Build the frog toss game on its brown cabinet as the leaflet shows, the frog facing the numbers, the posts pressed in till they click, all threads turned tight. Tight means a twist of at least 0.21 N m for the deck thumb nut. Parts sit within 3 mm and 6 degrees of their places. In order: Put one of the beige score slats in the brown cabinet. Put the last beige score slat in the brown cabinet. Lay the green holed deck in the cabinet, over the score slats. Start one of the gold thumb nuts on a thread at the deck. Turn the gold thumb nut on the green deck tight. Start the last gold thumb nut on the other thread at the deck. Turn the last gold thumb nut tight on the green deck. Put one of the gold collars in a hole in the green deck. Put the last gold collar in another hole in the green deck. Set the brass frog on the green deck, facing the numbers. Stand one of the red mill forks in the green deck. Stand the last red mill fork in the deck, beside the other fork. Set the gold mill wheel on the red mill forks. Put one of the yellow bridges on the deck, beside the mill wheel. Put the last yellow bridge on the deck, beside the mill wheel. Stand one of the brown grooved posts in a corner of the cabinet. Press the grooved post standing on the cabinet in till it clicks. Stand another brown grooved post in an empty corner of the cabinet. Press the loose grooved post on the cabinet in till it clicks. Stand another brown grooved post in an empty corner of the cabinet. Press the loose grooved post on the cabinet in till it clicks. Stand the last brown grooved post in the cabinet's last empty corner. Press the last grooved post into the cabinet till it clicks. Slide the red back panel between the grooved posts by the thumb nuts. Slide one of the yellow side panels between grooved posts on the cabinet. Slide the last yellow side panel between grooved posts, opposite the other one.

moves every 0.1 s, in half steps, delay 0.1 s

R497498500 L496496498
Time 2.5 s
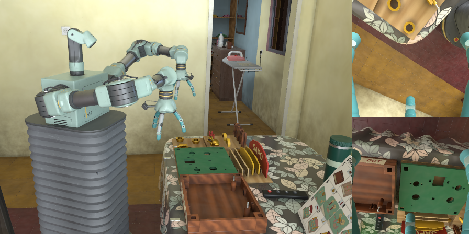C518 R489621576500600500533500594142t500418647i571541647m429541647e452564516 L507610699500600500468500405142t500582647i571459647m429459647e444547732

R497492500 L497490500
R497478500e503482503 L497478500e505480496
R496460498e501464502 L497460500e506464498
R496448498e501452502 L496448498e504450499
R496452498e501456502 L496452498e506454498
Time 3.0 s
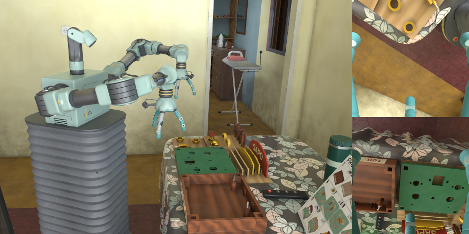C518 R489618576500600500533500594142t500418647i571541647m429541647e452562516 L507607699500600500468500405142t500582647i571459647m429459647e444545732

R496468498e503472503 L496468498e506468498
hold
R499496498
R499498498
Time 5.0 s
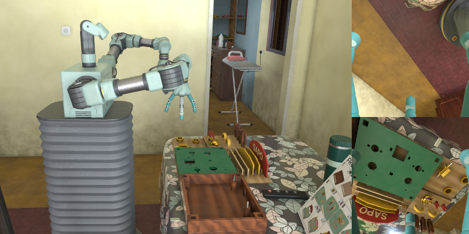C518 R507612622500600500495500600142t500418647i571541647m429541647e493555550 L478601743500600500505500400142t500582647i571459647m429459647e410539750

B520512588
B520511589
B520511588
B520511586
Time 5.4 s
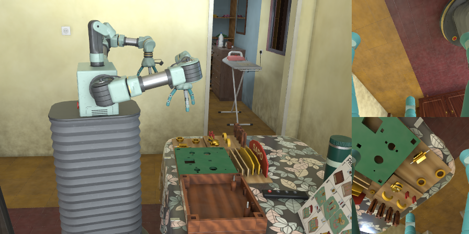C518 R509613655500600500471500596142t500418647i571541647m429541647e513555581 L451601766500600500530500404142t500582647i571459647m429459647e384539755

B519511584
B518510582
B517510578
B517509572
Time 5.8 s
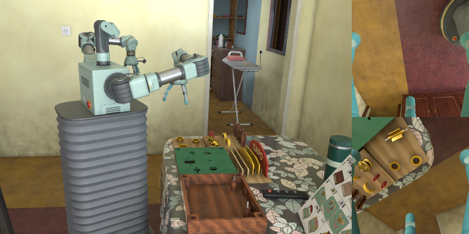C518 R503612686500600500449500586142t500418647i571541647m429541647e525555615 L421601779500600500551500414142t500582647i571459647m429459647e358539753

B516508566
B514507560
B512506552
B510505544
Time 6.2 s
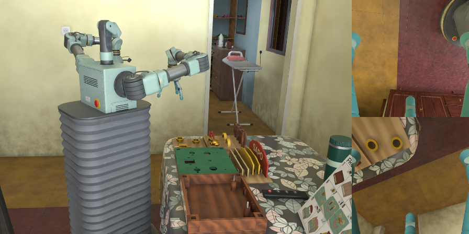C518 R494613709500600500434500575142t500418647i571541647m429541647e528555644 L396601785500600500566500425142t500582647i571459647m429459647e338539748

B508504535
B506503527
B504502517
hold
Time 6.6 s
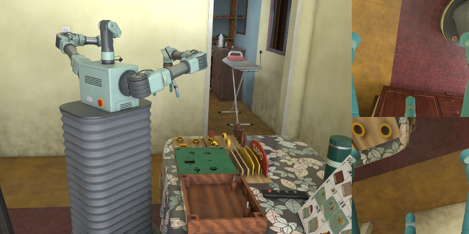C518 R487612719500600500428500569142t500418647i571541647m429541647e527555660 L383601786500600500573500431142t500582647i571459647m429459647e327539743

hold
hold
hold
hold
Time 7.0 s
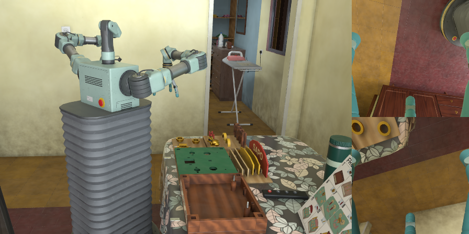C518 R487612719500600500427500569142t500418647i571541647m429541647e527555662 L382601786500600500573500432142t500582647i571459647m429459647e326539742

hold
R512494483499496498500t500507500i494496500m506496500
R530492463499492498500t500512500i490494500m510494500
R554500433497486497500t500511500i490494500m510494500
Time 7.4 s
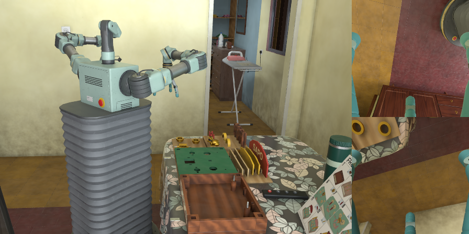C518 R488612719500600499426501568140t500422647i567539647m433539647e527555662 L382601787500600500573500432142t500582647i571459647m429459647e326539743

R572514408496480495500t500509499i491495499m509495499
R589530390495476494500t500506500i491495500m509495500
R598542380495474494500t500505500i490495500m510495500
R601550377495472494500t500506500i490494500m510494500
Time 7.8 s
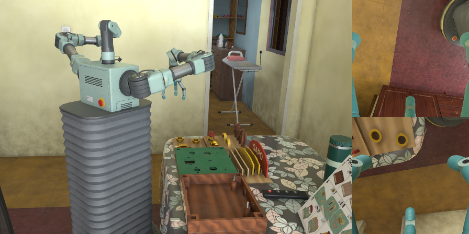C518 R500615705503600498419504559113t500434647i555532647m445532647e536555649 L382601786500600500573500432142t500582647i571459647m429459647e326539743

R602554374494472492500t500507500i490494500m510494500
R600554376494472492500t500508500i490494500m510494500
R600554376495472491500t500508500i490494500m510494500
R600556376495472491500t500508500i490494500m510494500
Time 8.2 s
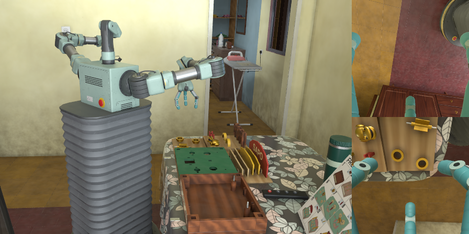C518 R517624685508600496411509545089t500442647i543525647m457525647e545558628 L382601786500600500573500432142t500582647i571459647m429459647e326539743

R602556374495472491500t500508500i490494500m510494500
R602556374495472491500t500509500i489494500m511494500
R602554374498472491500t500511500i489494500m511494500
R600556376498472491500t500512500i489494500m511494500
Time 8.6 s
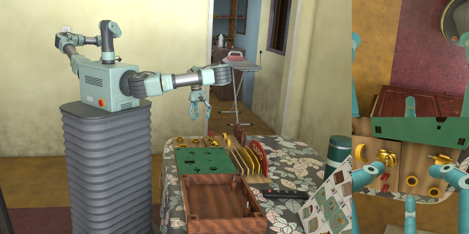C518 R534634664513599495406514530064t500453647i532518647m468518647e549563604 L382601786500600500573500432142t500582647i571459647m429459647e326539743

R600556376498472491500t500512500i489494500m511494500e479532363
R600556376497472490500t500512500i489494500m511494500e471532372
R600556376498472488500t500513500i495497500m505497500e462532374
R598560377500474490500t500513500i495497500m505497500
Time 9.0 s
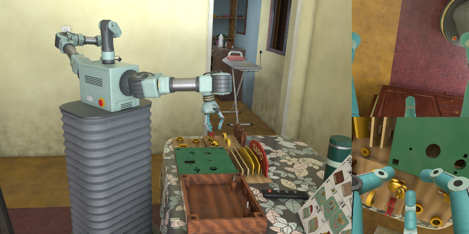C518 R554645642519598497403519512033t500470647i518511647m482511647e545570575 L382601786500600500573500432142t500582647i571459647m429459647e326539743

R597566378500474490500t500512500
R592572385498476491500t500505498i490494496m510494496
R584576397500476490500t500503500i499499500m501499500
R562572421499482493500t500502500
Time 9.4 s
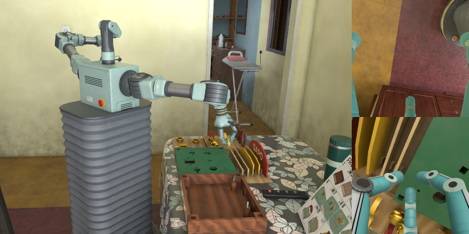C518 R570656623524597500403524498016t500480646i512507645m488507645e538577559 L382601786500600500573500432142t500582647i571459647m429459647e326539743

R541564446501488494500i503502501m497502501
R520540474
R507520487
hold
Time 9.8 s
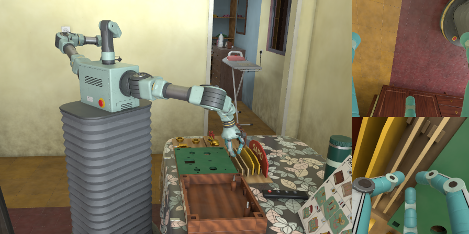C518 R576665617526597502404526493020t500482647i515509646m485509646e536579556 L382601786500600500573500432142t500582647i571459647m429459647e326539743

hold
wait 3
R498496501
hold
hold
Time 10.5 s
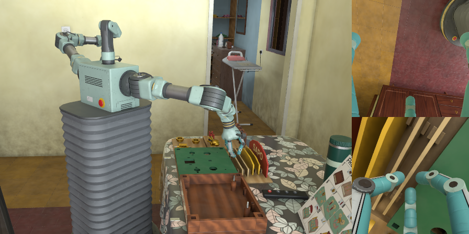C518 R575665616526597502404526493020t500482647i515509646m485509646e536579556 L382601786500600500573500432142t500582647i571459647m429459647e326539743

R497496500
hold
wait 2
R502516499
R506536501
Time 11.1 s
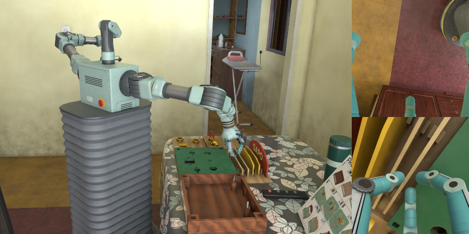C518 R575665617526597502404526493020t500482647i515509646m485509646e536579556 L382601786500600500573500432142t500582647i571459647m429459647e326539743

R506548501500498500500
R503546500
R499530498
R499514498500500500500
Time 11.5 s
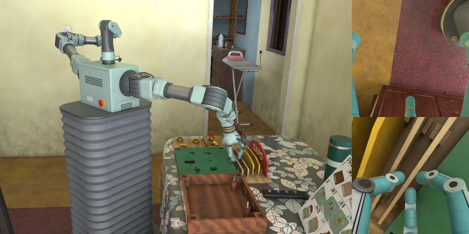C518 R576673617526597502404526492020t500482647i515509646m485509646e538580559 L382601786500600500573500432142t500582647i571459647m429459647e326539743

R499502498
hold
hold
Rt500504500i497498500m503498500
Rt500505500i496498500m504498500
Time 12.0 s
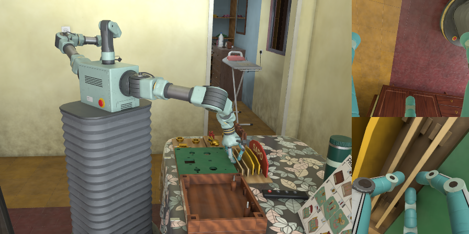C518 R576674617526597502404526492019t500482647i515509646m485509646e538581559 L382601786500600500573500432142t500582647i571459647m429459647e326539743

Rt500505500i496498500m504498500
Rt500505500i496498500m504498500
Rt500500499i496497500m504497500
Rt500499500i496497500m504497500
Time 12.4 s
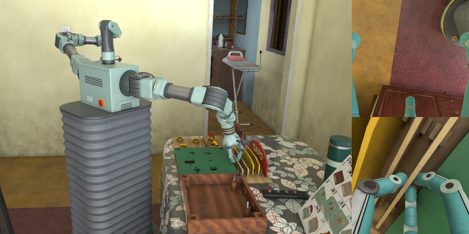C518 R576674617526597502404526492011t500486647i511507647m489507647e538581559 L382601786500600500573500432142t500582647i571459647m429459647e326539743

Rt500499499i495496499m505496499
Ri495496499m505496499
Ri495496499m505496499
Rt500506498i495496497m505496497
